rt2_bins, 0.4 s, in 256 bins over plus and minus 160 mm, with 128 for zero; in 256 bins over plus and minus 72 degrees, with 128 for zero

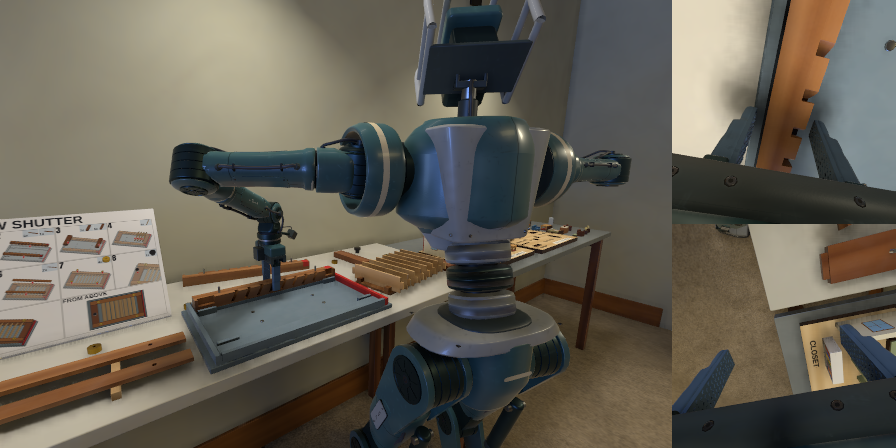R 329 -373 158, 0 0 -100, 95 32 0, 110. L 362 371 46, 0 0 -100, -95 -30 0, 56. Base. Camera -520 465 388, 93 -31 -19, -32 -95 0

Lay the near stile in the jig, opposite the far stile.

0 128 128 128 128 128 128 0 129 127 144 128 128 128 126 128 128 128
